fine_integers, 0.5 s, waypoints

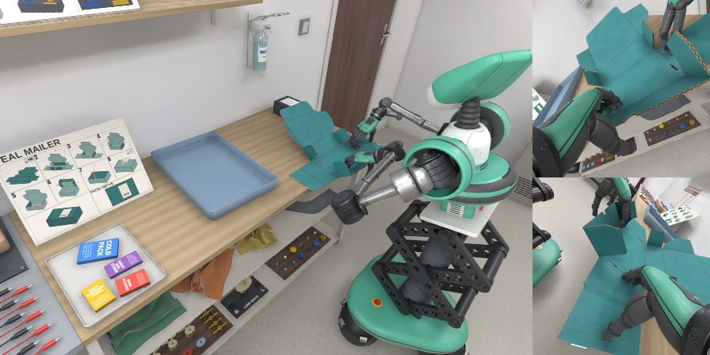R 499 -205 794, 2 3 -100, 13 99 3, 96, tips 14 -14 122, 21 106 124, 5 105 125, -13 107 122, -28 104 102. L 394 26 799, 16 1 -99, -98 -6 -16, 74, tips 15 -2 124, 21 -91 125, 4 -91 125, -13 -92 122, -28 -93 108. Base. Camera -104 1180 1643, 53 -59 -61, -72 -70 5
49886,-20522,79425,2036,31175,515,9600,1449,-1365,12247,2066,10602,12408,474,10547,12459,-1251,10694,12155,-2813,10439,10221,39440,2580,79893,-22032,20655,-1680,7370,1499,-239,12400,2060,-9110,12512,395,-9107,12491,-1282,-9165,12160,-2786,-9321,10779,0,0,0

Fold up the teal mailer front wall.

49815,-20580,77960,2036,31368,168,9600,1666,-939,12351,2042,10541,12397,271,10773,12654,-1256,10666,12164,-2816,10434,10224,39674,2584,79566,-21986,20525,-1827,7388,1491,-286,12405,2062,-9060,12516,392,-9091,12489,-1284,-9148,12161,-2748,-9340,10776,-2,0,1
